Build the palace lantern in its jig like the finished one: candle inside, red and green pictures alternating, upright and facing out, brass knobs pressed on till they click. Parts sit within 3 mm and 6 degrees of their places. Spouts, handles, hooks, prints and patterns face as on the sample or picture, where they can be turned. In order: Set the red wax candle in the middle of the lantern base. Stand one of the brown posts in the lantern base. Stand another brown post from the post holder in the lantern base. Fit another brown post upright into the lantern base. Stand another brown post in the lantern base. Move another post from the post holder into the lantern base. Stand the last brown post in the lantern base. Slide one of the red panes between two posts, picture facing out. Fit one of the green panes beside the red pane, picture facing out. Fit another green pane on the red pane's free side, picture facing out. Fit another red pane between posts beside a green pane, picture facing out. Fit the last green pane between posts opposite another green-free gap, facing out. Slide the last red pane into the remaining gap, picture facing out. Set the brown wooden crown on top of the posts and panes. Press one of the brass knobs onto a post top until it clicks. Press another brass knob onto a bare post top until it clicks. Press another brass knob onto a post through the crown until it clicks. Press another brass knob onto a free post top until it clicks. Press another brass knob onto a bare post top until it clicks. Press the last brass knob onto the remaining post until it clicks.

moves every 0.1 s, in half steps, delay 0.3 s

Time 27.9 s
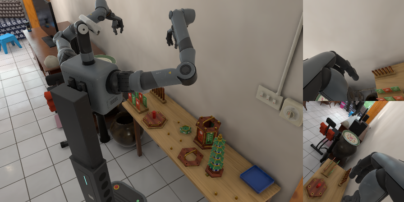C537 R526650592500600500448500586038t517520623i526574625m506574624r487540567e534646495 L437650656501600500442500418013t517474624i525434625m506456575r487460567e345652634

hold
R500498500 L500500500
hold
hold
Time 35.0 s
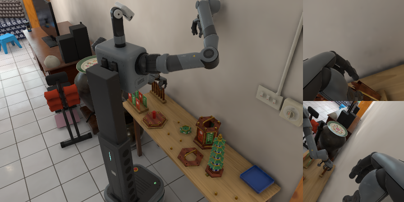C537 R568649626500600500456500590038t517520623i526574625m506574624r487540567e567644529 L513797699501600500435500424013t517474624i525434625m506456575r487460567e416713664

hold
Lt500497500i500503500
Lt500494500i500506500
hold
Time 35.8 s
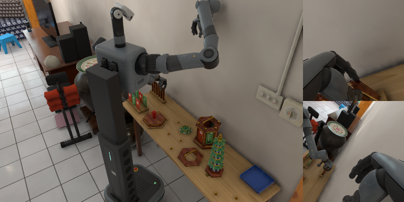C537 R568649626500600500456500590038t517520623i526574625m506574624r487540567e567644529 L513798699501600500435501424006t517470624i525438625m506456575r487460567e416713664

Lt502486495i499514494m500500497r500500497
Lt502484495i499514494m500500497r500500497
Li499514494m500500497r500500497
Lm500500497r500500497
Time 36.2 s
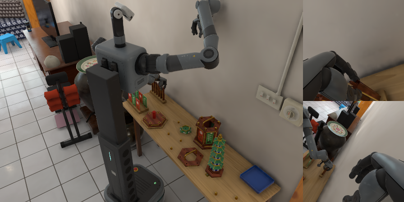C537 R568649626500600500456500590038t517520623i526574625m506574624r487540567e567644529 L513798699501600500435501424004t517469624i525441625m506456575r487460566e416713664

Lm500500497r500500497
Lm500500497r500500497
L500496500
L500482500t505484496m500500497r500499497
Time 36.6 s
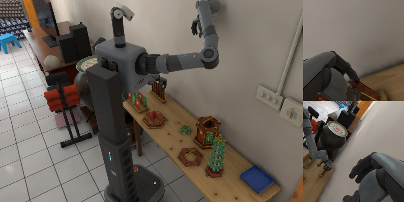C537 R568649626500600500456500590038t517520623i526574625m506574624r487540567e567644529 L513798699501600500435501424002t515467623i524442624m506456570r487460562e416713664

L500460500
L501434498500502500500t505485495m500500497
L501410498500508500500r500499499
L505400489500520500500e470452541
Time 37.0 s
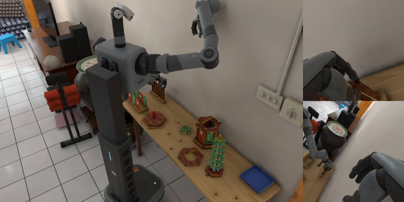C537 R568649626500600500456500590038t517520623i526574625m506574624r487540567e567644529 L513797699501600500435501424002t515467623i524442624m506456567r487459559e415713664

L511404481500534500500
L517426472499552502500
L521452463499566502500
L520476461500572500500
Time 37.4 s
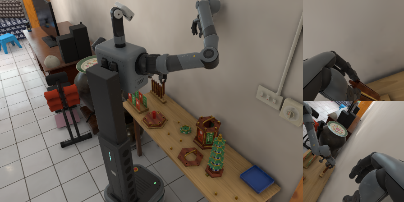C537 R568649626500600500456500590038t517520623i526574625m506574624r487540567e567644529 L514779698501600501430501429002t516467623i525441624m506456564r487458557e409706671

L518492460500572500500
L516498459497572501500
L512500459498572499500
L506500461500570500500
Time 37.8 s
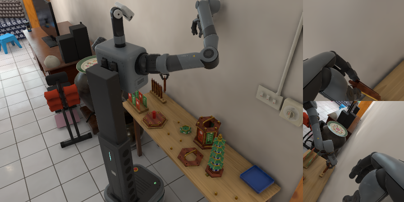C537 R568649626500600500456500590038t517520623i526574625m506574624r487540567e567644529 L518768691501600501406501466002t516467623i525441624m506456564r487458557e408694678

L504500462500570500500
L503500460499570502500
L502500457499572502500
L501498454500572500500
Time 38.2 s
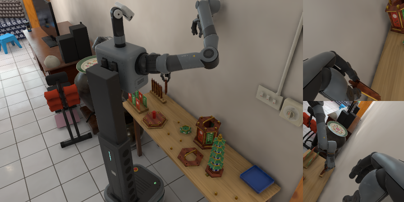C537 R568649626500600500456500590038t517520623i526574625m506574624r487540567e567644529 L520768683501600501401500512002t516467623i525441624m506456564r487458557e416681685

L497500453498572499500
L496500454497572501500
L494500455499572502500e551512484
L493500457501570503500e554504483
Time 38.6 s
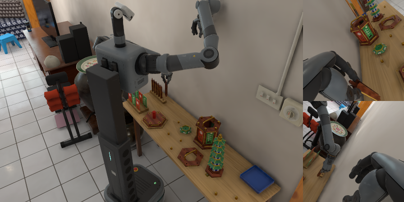C537 R568649626500600500456500590038t517520623i526574625m506574624r487540567e567644529 L521768673500600501424500566002t516467623i525441624m506456564r487458557e425680684

L493500457502570501500e555504481
L491500456500570500500e551506479
L488500458499570502500e552502477
L488498458501570503500
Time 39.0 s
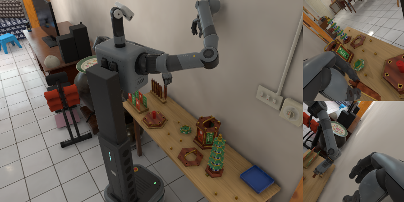C537 R568649626500600500456500590038t517520623i526574625m506574624r487540567e567644529 L519768663500600501468500595002t516467623i525441624m506456564r487458557e435683681

L488498458501572503500
L486500459499570502500
L484500458500570500500
L484500458500570500500e539492476
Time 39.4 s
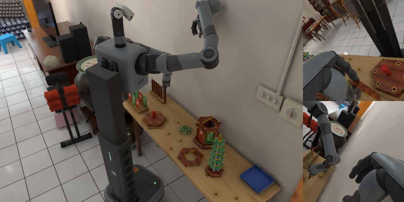C537 R568649626500600500456500590038t517520623i526574625m506574624r487540567e567644529 L517768655500600500514500599002t516467623i525441624m506456564r487458557e446683676

L484500458499570502500
L481500459501570503500
L481500459502570501500
L481498459500570500500
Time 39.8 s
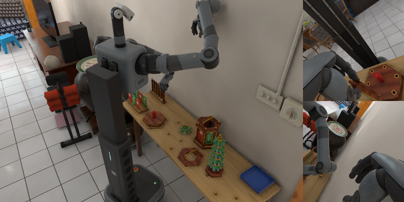C537 R568649626500600500456500590038t517520623i526574625m506574624r487540567e567644529 L514768644500600500568500574002t516467623i525441624m506456564r487458557e454683671

L479500460499570502500e526488481
L477504459499570502500e526488481
L479508460500570500500t505485495m500499499r500499499e524492480
L479514460500570500500
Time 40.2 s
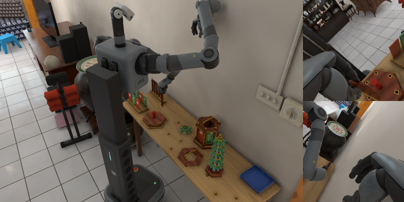C537 R568649626500600500456500590038t517520623i526574625m506574624r487540567e567644529 L510768636500600501596500529002t516467623i525441624m506456564r487458557e460683666

L479522460499568502500
L479540460499566502500
L481554463500560500500
L487562475500544500500
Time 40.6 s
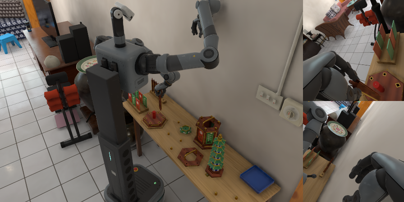C537 R568649626500600500456500590038t517520623i526574625m506574624r487540567e567644529 L505770627500600501597500476002t517467623i525441624m506455563r486457556e466681662

L491560485500528500500
L496546494500512500500
L499532497500504500500
L500516500
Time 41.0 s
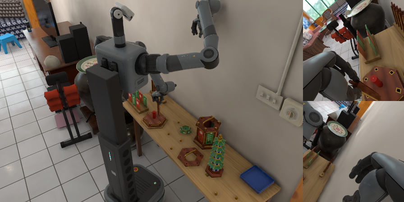C537 R568649626500600500456500590038t517520623i526574625m506574624r487540567e567644529 L501780620499600501578502438002t517467623i525441624m506455563r486457556e469685654

hold
hold
hold
hold
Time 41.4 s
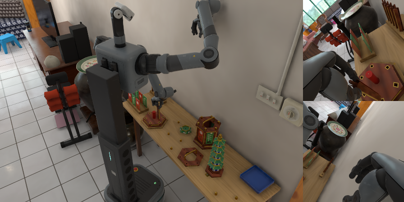C537 R568649626500600500456500590038t517520623i526574625m506574624r487540567e567644529 L501788619498600501574502433002t517467623i525441624m506455563r486457556e470689650

L500506500
L501512498
L503518499
L503520499
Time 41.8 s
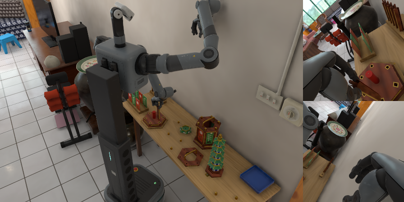C537 R568649626500600500456500590038t517520623i526574625m506574624r487540567e567644529 L501788619499600501574502433002t517467623i525441624m506455563r486457556e470689651

L501518498e490522493
L499516497e486524498
L499512502501500498500e487520499
L500508500e490516498
